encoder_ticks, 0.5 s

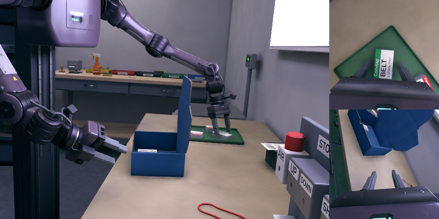R joints 64 66 -123 80 22 36 10, 503 -288 109, 48 76 -45, 67 2 74, 44. L joints 41 45 -45 44 -53 -12 45, 587 440 33, 32 -12 -94, -35 -94 0, 78. Torso joints 896. Base. Camera 975 -979 408, -43 88 -20, 89 45 6
2781,2800,649,2954,2303,2454,2167,44,2513,2557,1539,2549,1442,1908,2562,78,896,0,0,2048

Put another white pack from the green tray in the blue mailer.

2781,2800,649,2954,2303,2454,2167,44,2514,2542,1532,2521,1460,1914,2544,39,896,0,0,2048
